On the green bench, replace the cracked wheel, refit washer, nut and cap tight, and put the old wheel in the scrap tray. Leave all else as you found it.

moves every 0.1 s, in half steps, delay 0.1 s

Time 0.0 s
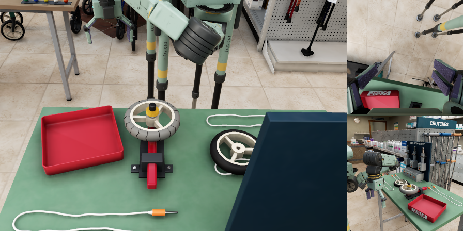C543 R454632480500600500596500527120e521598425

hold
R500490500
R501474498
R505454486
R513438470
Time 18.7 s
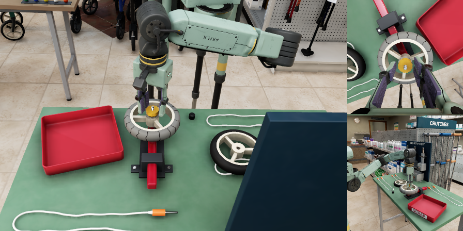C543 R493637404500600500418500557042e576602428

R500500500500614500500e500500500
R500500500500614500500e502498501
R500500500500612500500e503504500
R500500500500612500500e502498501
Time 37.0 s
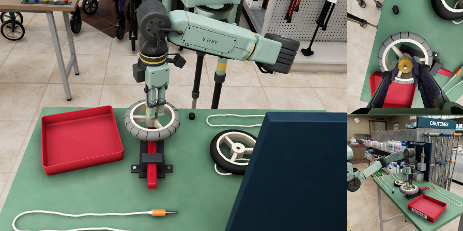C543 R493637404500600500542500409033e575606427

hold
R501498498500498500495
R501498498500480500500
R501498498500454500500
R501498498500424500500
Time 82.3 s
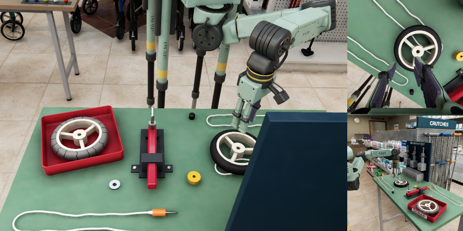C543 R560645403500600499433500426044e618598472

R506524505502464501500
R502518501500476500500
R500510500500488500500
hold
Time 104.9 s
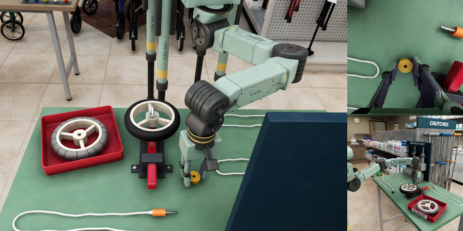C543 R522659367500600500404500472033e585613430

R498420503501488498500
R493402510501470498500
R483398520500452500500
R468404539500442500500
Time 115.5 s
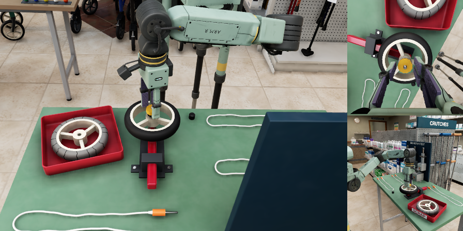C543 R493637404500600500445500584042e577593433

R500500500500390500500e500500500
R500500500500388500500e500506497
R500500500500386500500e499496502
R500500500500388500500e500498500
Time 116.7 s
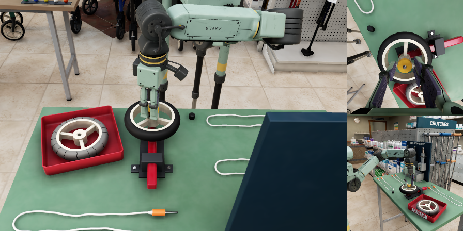C543 R493636404500600500489500401042e577591435

R500502500500478500500e500506497
R500500500500494500500
R500500500
R500500500500500500487
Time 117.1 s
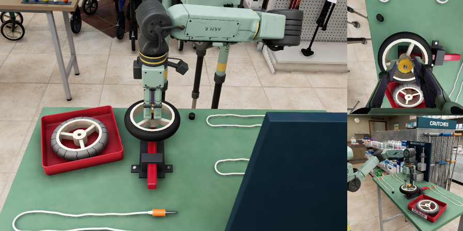C543 R493637404500600500505500400042e577591435

hold
hold
hold
hold
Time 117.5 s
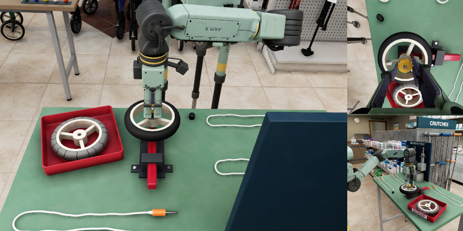C543 R493637404500600500505500400033e577591435

hold
R500500500500514500495
R500500500500538500500
R500500500500566500500
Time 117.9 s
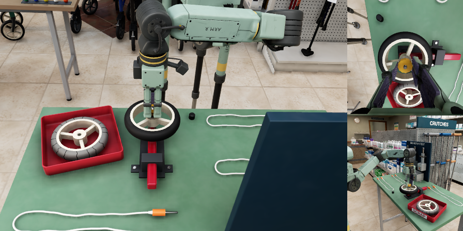C543 R493637404500600500497500400033e577593434

R500500500500592500500
R500500500500608500500e496546475
R500500500500610500500
R498500499500610500500e495526486
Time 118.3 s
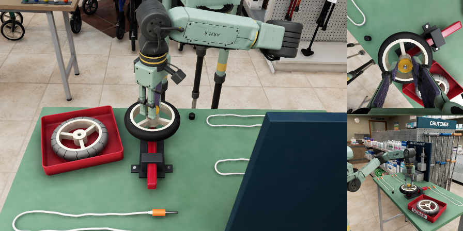C543 R493637404500600500434500425033e576601429

R498500499500614500500e498508496
R498500499500612500500e498502499
R498500499500614500500e500498500
R498500499500614500500e500498500
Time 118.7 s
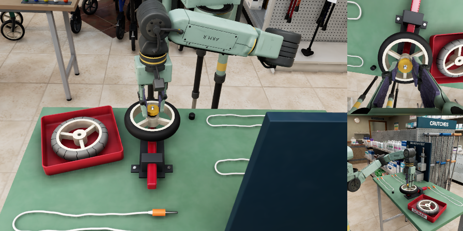C543 R493637404500600500400500499033e576602429

R498500499500612500500e500500500
R498500499500610500500e500502500
R498500499500610500500e499496502
R498500499500614500500e499496502
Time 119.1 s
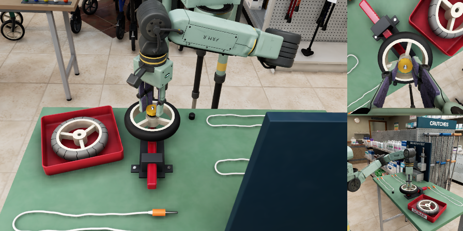C543 R493637404500600500432500573033e576602429

R498500499500612500500e500498500
R498500499500612500500
R500500500500610500500e500500500
R500500500500614500500e502500501
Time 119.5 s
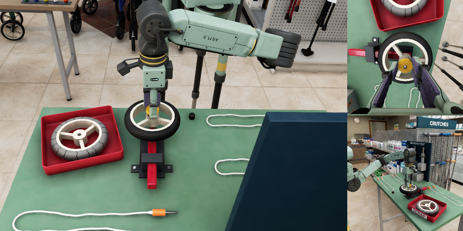C543 R493637404500600500510500600033e576603428

R500500500500612500500e500494503
R500500500500612500500e498500499
R500500500500612500500e500494503
R500500500500612500500e498502499
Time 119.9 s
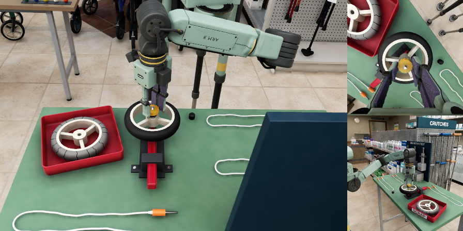C543 R493637404500600500580500560033e576602429

R500500500500612500500e500496503
R500500500500612500500e498502499
R500500500500614500500e502498501
R500500500500612500500e500506497
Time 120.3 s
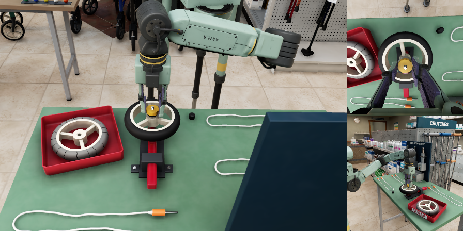C543 R493637404500600500598500480033e576603429

R500500500500612500500e498508496
R500500500500602500500e498500499
R500500500500580500500
R500500500500552500500
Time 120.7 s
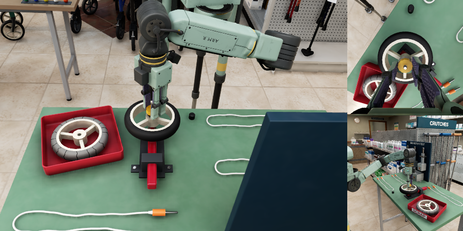C543 R493637404500600500556500417033e576604428

R500500500500524500500
hold
hold
R500500500500500500510
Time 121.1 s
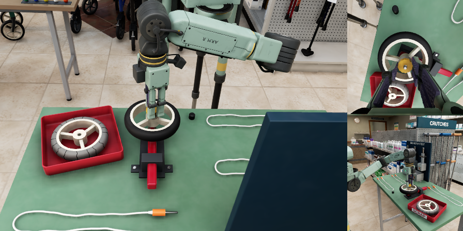C543 R493637404500600500542500409033e576605427

R500500500500500500509
hold
hold
R500500500500494500500
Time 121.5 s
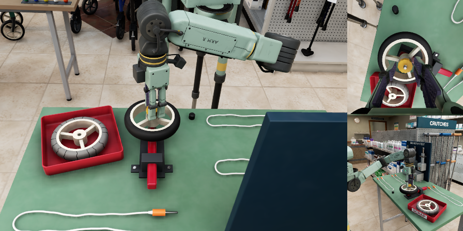C543 R493637404500600500541500409042e576605427

R500500500500474500500
R500500500500450500500
R500500500500420500500
R500500500500398500500e504458521
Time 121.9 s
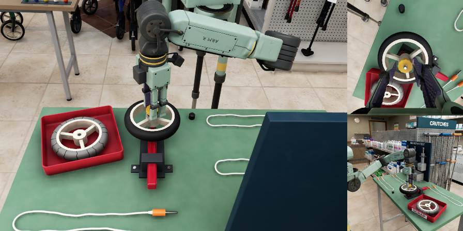C543 R493637404500600500565500424042e576602429

R500500500500390500500
R501498498500386500500
R500498500500386500500e501482508
R500500500500388500500e500496503
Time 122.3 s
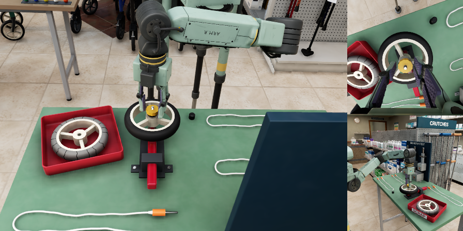C543 R493637404500600500600500495042e577594433

R500502500500388500500e501504498
R500500500500390500500e500496503
R500500500500386500500e502498501
R500500500500388500500e501504498
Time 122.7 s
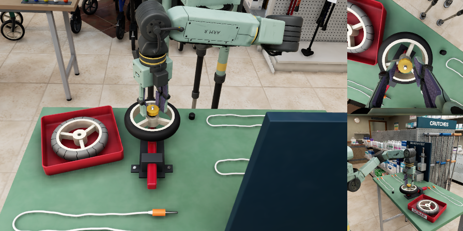C543 R493637404500600500571500570042e577594433

R500500500500386500500e503502500
R500500500500388500500e502500501
R500500500500388500500e500496503
R500500500500388500500e501504498
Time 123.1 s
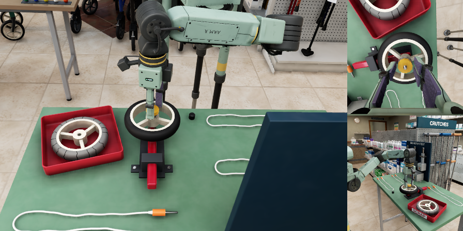C543 R493637404500600500495500600042e577594433

R500500500500386500500e501502498
R500500500500390500500e500504497
R500500500500386500500e500496503
R500500500500386500500e499498502
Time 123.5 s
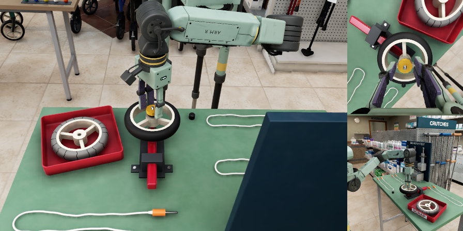C543 R493637404500600500423500564042e577594433

R500500500500386500500e498502499
R500500500500388500500e498500499
R500500500501388498500e500498500
R500500500501386498500e499494502
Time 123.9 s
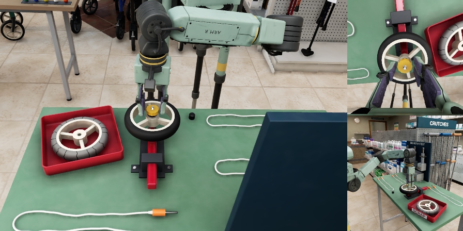C543 R493637404500600500401500485042e577594433

R500500500500388500500e500504497
R500500500500388500500e500496503
R500500500500388500500e500500500
R500498500500390500500e499492504
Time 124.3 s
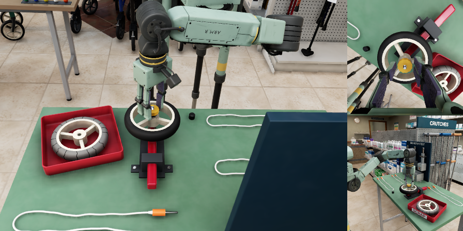C543 R493637404500600500445500416042e577593433

R500500500500408500500
R502500501500432500500
R500500500500464500500
hold
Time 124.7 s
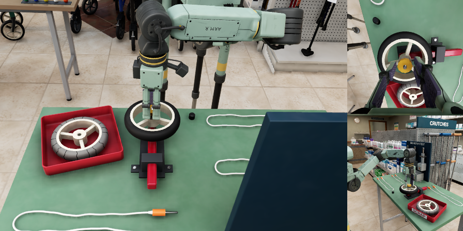C543 R493637404500600500503500400042e577589436

R498500499500498500500
R500500500500500500487
hold
hold
